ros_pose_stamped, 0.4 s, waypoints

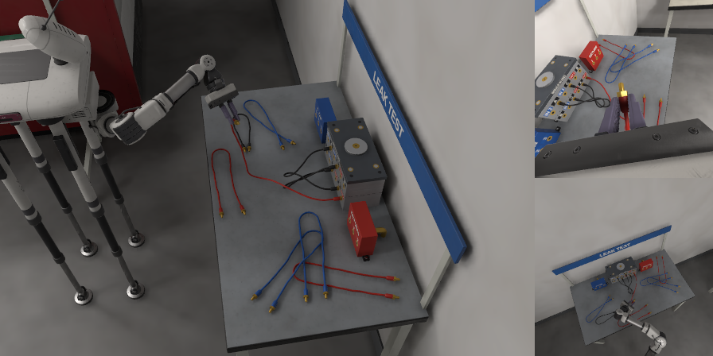R 747 -207 364, 35 -68 -64, -89 -45 0, 15. Base. Camera 674 -1557 1621, 9 64 -76, 99 -16 -2
pose: {position: {x: 0.7473, y: -0.2073, z: 0.3642}, orientation: {x: 0.772, y: -0.475, z: 0.360, w: 0.220}}
gripper: {position: 0.0154}
base: {forward: 0.0000, left: 0.0000, turn_left: 0.000}

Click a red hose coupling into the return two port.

pose: {position: {x: 0.7471, y: -0.2031, z: 0.4247}, orientation: {x: 0.819, y: -0.354, z: 0.414, w: 0.181}}
gripper: {position: 0.0000}
